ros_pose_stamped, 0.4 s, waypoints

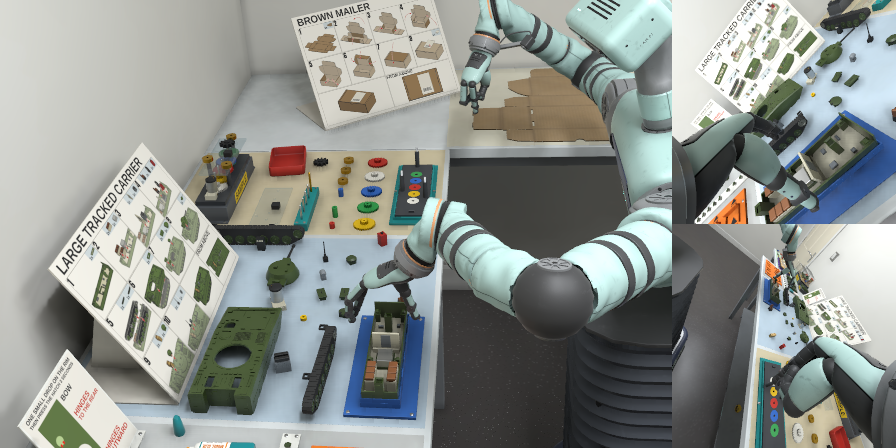R 387 -351 201, 0 0 -100, 54 84 0, 0, tips 18 37 68, 15 40 104, 5 36 62. L 524 211 96, 0 -2 -100, -100 -1 0, 81, tips 12 11 103, 17 -88 105, 3 -90 105. Base. Camera 367 1271 919, 17 -84 -52, -98 -15 -9
right_pose: {position: {x: 0.3866, y: -0.3507, z: 0.2008}, orientation: {x: 0.280, y: 0.960, z: 0.002, w: 0.000}}
right_gripper: {position: 0.0000}
right_thumb: {thumb_x: 0.0180, thumb_y: 0.0371, thumb_z: 0.0676}
right_index: {index_x: 0.0145, index_y: 0.0398, index_z: 0.1045}
right_middle: {middle_x: 0.0051, middle_y: 0.0365, middle_z: 0.0624}
left_pose: {position: {x: 0.5240, y: 0.2106, z: 0.0963}, orientation: {x: 0.711, y: -0.703, z: 0.008, w: 0.005}}
left_gripper: {position: 0.0806}
left_thumb: {thumb_x: 0.0125, thumb_y: 0.0105, thumb_z: 0.1032}
left_index: {index_x: 0.0174, index_y: -0.0880, index_z: 0.1046}
left_middle: {middle_x: 0.0032, middle_y: -0.0898, middle_z: 0.1054}
base: {forward: 0.0000, left: 0.0000, turn_left: 0.000}

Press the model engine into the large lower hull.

right_thumb: {thumb_x: 0.0180, thumb_y: 0.0367, thumb_z: 0.0674}
right_index: {index_x: 0.0142, index_y: 0.0404, index_z: 0.1047}
right_middle: {middle_x: 0.0051, middle_y: 0.0369, middle_z: 0.0624}
left_pose: {position: {x: 0.5463, y: 0.2144, z: 0.0967}, orientation: {x: 0.650, y: -0.760, z: 0.006, w: 0.006}}
left_gripper: {position: 0.0603}
left_thumb: {thumb_x: 0.0124, thumb_y: -0.0033, thumb_z: 0.1047}
left_index: {index_x: 0.0174, index_y: -0.0754, index_z: 0.1058}
left_middle: {middle_x: 0.0033, middle_y: -0.0728, middle_z: 0.1053}
